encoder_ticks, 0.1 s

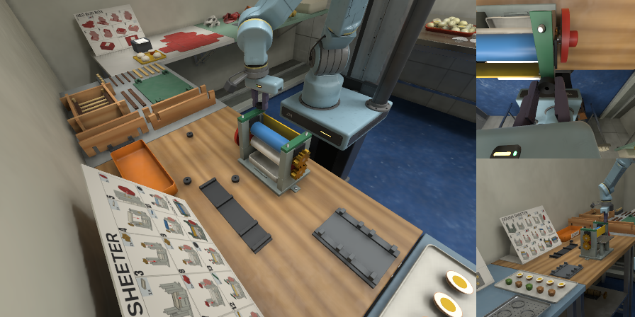R joints -51 24 -62 128 17 54 123, 422 11 196, -1 2 -100, 20 -98 -2, 25. Torso joints 539. Base. Camera 815 449 539, -41 -59 -70, -78 62 -6
1463,2319,1344,3501,2241,2658,3447,25,539,0,0,2048

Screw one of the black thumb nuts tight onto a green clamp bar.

1454,2323,1328,3504,2257,2664,3484,0,539,0,0,2048
